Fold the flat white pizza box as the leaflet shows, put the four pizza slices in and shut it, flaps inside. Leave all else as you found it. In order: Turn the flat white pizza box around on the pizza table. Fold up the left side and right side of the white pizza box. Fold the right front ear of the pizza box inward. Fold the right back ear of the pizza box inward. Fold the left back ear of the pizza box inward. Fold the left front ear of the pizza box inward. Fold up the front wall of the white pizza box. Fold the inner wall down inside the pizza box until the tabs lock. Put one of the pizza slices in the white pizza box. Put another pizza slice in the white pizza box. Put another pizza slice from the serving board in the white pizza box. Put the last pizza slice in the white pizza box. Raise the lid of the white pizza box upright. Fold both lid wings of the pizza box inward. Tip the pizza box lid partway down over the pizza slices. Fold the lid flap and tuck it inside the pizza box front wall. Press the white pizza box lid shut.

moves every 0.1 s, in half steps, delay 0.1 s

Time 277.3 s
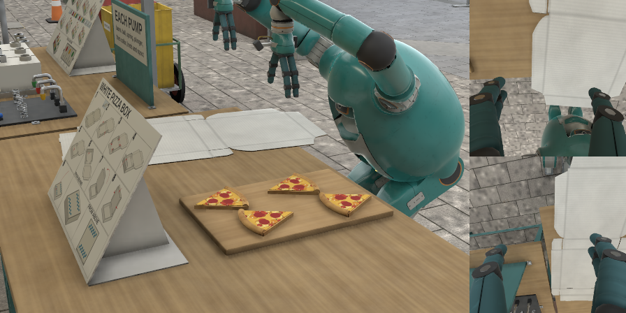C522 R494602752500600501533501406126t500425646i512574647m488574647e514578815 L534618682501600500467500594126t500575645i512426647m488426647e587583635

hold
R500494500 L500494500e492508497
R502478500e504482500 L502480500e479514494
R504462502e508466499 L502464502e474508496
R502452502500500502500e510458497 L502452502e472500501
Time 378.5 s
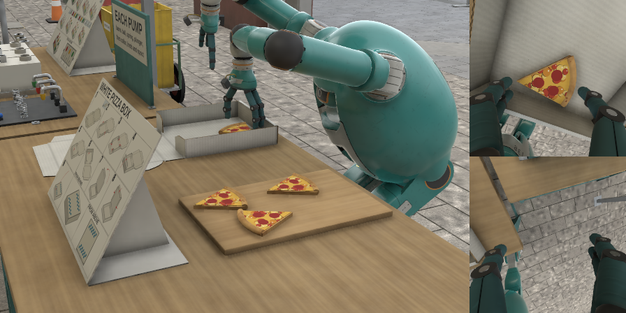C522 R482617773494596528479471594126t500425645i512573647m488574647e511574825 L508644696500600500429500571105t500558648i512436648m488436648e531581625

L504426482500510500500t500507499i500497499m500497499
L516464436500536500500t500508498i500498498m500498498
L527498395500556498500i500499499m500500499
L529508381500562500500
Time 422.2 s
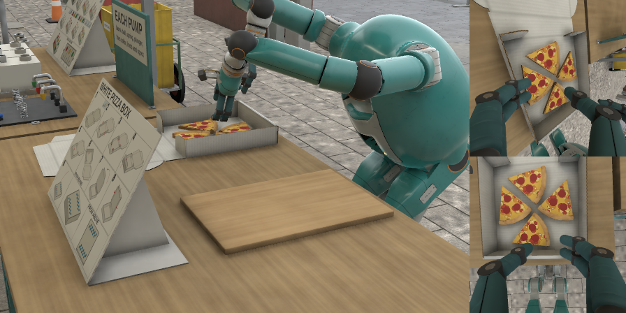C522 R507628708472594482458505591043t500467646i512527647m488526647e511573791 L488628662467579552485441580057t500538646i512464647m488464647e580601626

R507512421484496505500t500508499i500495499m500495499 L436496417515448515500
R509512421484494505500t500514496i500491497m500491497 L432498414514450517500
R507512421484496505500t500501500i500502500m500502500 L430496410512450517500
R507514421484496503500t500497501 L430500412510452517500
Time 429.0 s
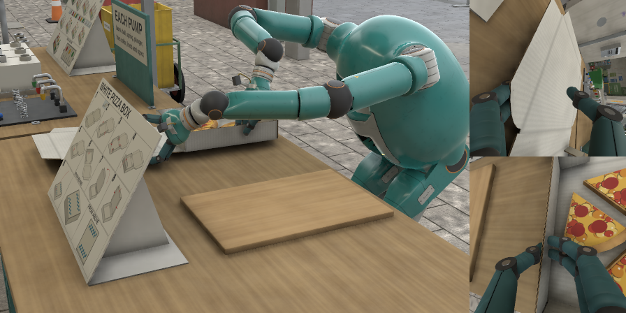C522 R510648668469583454450527582000t500491645i512506646m488506646e510588766 L442646641417552522462420547060t500539646i512461647m488463647e564615640

R502518498506504501500 L511476507493516511500i500502500
R502506500t500519489i500486494 L521462508489524515500
R502504500 L525454510488526519500i500503500
L527454512488526519500
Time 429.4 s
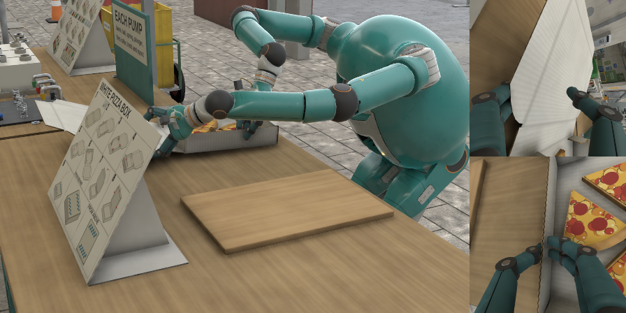C522 R511649667467584457451524584000t500491645i512506645m488507646e511588764 L446639644416545532479421558061t500539646i512461647m488462647e569617634

L529460511486524519500i500504500
L533464511482524520500
L533466511482524520500m500502500
L533468513484522520500i500504500
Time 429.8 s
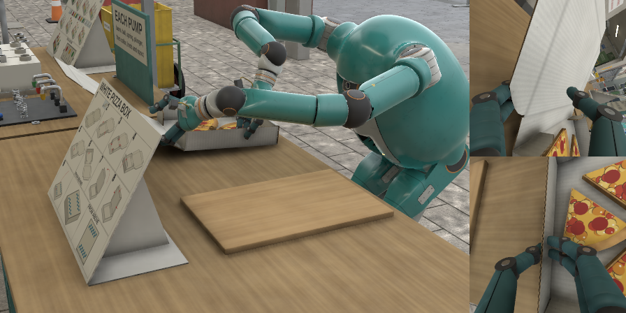C522 R511649667467584457451524584000t500491644i512506645m488507646e511588764 L453631646417536542503427569061t500539646i512461647m488461647e575619628

L539472514482522520500i500504500
L546476518480520520500m500503500
L550478520480518522500
L552482519480518522500m500504499
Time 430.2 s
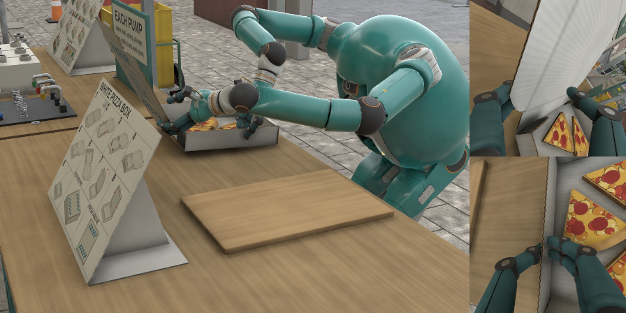C522 R511649667467584457451524584000t500491644i512506645m488507646e511588764 L461627650418531549522438576060t500539646i512463647m488460647e581621624

L552486517478518520500i500501500m500505499
L550490518478516520500i500498500m500506500
L550496520478514522500m500506500
L552502519480514522500m500506500
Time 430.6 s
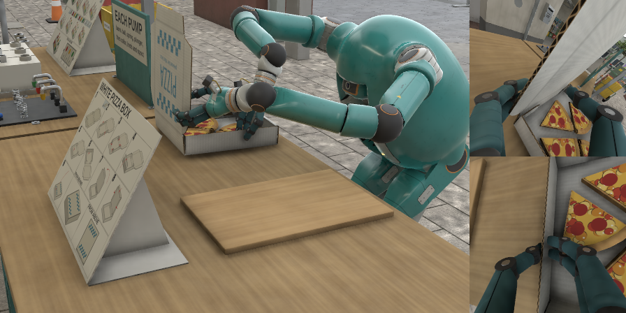C522 R511650667467584457451524584000t500491644i512506646m488507646e510589764 L474624655420525555543459581059t500539646i512464647m488462646e593625617

L552508519484512524500
L548512516490508523500
L521494506496498504500
L490472497501490486500
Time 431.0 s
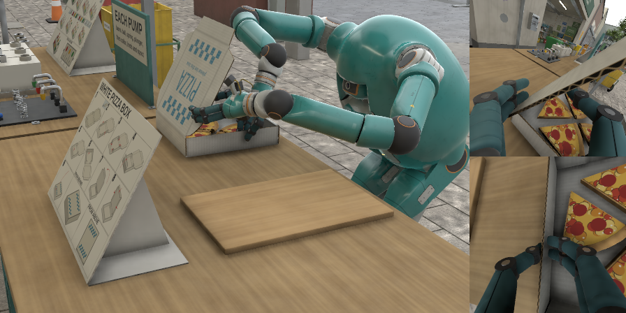C522 R511650667468584457451524584000t500491644i512506646m488507646e511589764 L483625658420518557552473581059t500539646i512463647m488462646e601630615

L475458492504486478500
L475462488504484476500
L485476489
L495494494502496496500m500501500e498480498
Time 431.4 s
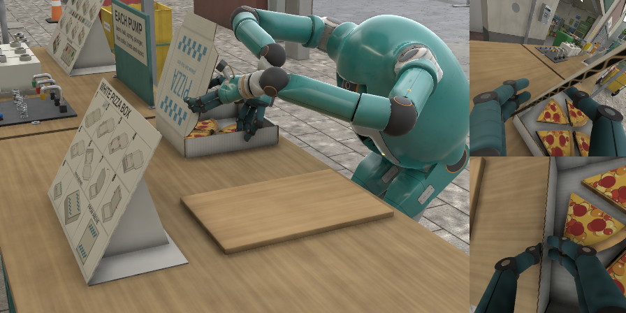C522 R511650667467584457451524584000t500491645i512506646m488507646e511589764 L478616656419530550539465585058t500539646i512463647m488465646e597617614

Lm500500501e502490498
Lm500499501
Lm500498500
hold
